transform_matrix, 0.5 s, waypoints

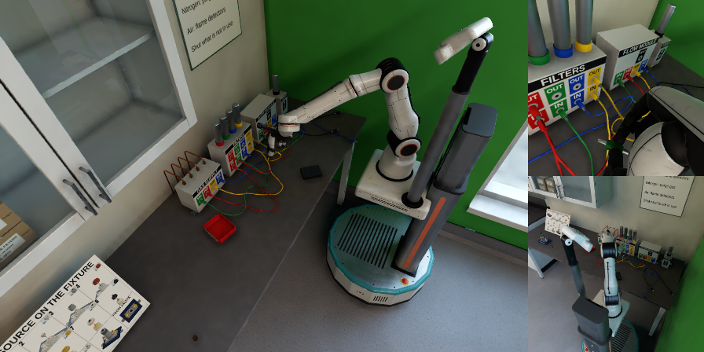R 608 257 998, 20 30 -93, 47 -87 -18, 0, tips 25 54 153, 26 81 155, 9 64 89, -14 61 79, -31 59 72. Base. Camera -7 1182 2049, 39 -55 -73, -86 -51 -7
matrix: 0.863 0.465 0.199 0.608 0.400 -0.867 0.297 0.257 0.311 -0.177 -0.934 0.998; gripper: 0.000; thumb: 0.025 0.054 0.153; index: 0.026 0.081 0.155; middle: 0.009 0.064 0.089; ring: -0.014 0.061 0.079; little: -0.031 0.059 0.072
base: 0.000 0.000 0.000

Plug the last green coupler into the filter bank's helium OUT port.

matrix: 0.942 0.017 0.336 0.682 -0.050 -0.981 0.190 0.272 0.333 -0.196 -0.923 0.968; thumb: 0.029 0.082 0.135; index: 0.032 0.054 0.136; little: -0.030 0.059 0.072
